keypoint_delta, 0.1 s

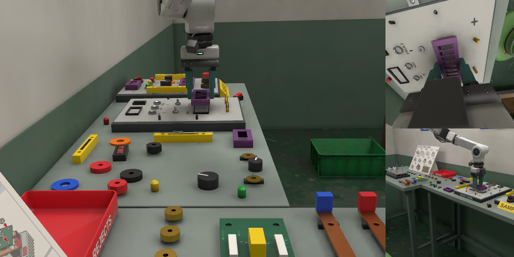R 15 245 1072, 0 100 0, 100 0 -4, 46. Base. Camera 310, -1 30 95, 100 3 0

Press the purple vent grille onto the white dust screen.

R500504500510501500490501500 B500500500
